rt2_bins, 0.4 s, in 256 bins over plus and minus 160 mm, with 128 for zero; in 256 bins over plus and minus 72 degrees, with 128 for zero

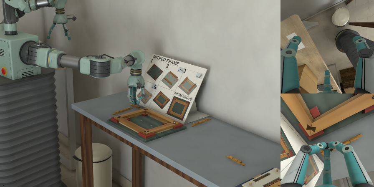R 414 -535 63, -1 1 -100, -42 91 1, 7, tips 0 -11 146, 10 6 146, -11 6 146. L 521 241 291, 0 0 -100, 0 -100 0, 142, tips 0 82 147, 71 -41 147, -71 -41 147. Base. Camera -1089 -1973 816, 69 65 -32, 68 -73 1

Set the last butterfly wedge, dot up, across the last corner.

0 135 94 120 128 128 132 255 128 128 128 128 128 128 128 128 128 128 128 128 128 128 128 0 128 128 128 128 128 128 128 128 128 128 128 128
